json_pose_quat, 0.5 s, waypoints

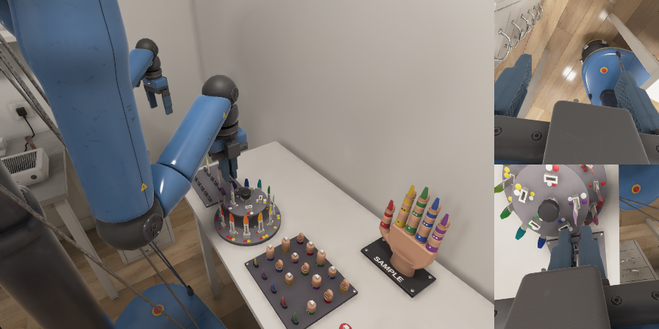R 326 -122 182, 0 0 -100, -97 26 0, 11. L 443 425 173, 0 0 -100, 9 -100 0, 94. Base. Camera -40 -596 634, 55 60 -58, 71 -70 -5
{"right": {"position": [0.326, -0.122, 0.182], "rotation": [0.002, -0.609, 0.793, 0.000], "gripper": 0.011}, "left": {"position": [0.443, 0.425, 0.173], "rotation": [0.001, -0.999, -0.043, 0.000], "gripper": 0.094}, "base": [0.000, 0.000, 0.000]}

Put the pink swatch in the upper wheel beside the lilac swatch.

{"right": {"position": [0.379, -0.004, 0.173], "rotation": [0.002, -0.609, 0.793, 0.001], "gripper": 0.018}, "left": {"position": [0.444, 0.425, 0.173], "rotation": [0.002, -0.999, -0.043, 0.000]}}
